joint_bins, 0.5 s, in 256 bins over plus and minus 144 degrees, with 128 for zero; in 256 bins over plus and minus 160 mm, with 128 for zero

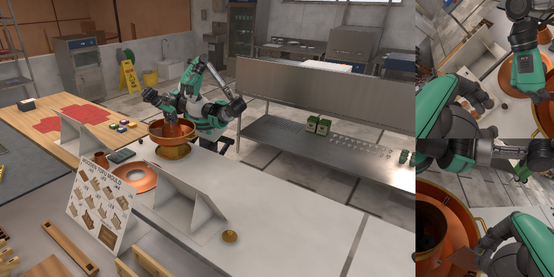R joints 130 1 -81 51 143 -100 -69, 469 106 271, -3 4 -100, -69 72 5, 0, tips 15 40 124, 24 52 126, 7 53 125, -10 42 56, -22 42 51. L joints 151 48 -67 88 100 -115 38, 425 213 444, 0 -1 -100, -99 16 0, 24, tips 15 -27 125, 24 -66 125, 6 -66 125, -10 -40 66, -22 -39 60. Torso joints 131. Base. Camera 1507 1208 981, -69 -54 -48, -62 79 0

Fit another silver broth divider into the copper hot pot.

126 131 126 134 128 132 127 0 128 128 128 128 128 128 128 128 128 128 128 128 128 128 128 128 128 128 128 128 128 128 63 128 128 128 128 128 128 128 128 128 128 128 128 128 128 128 128 128 128 128
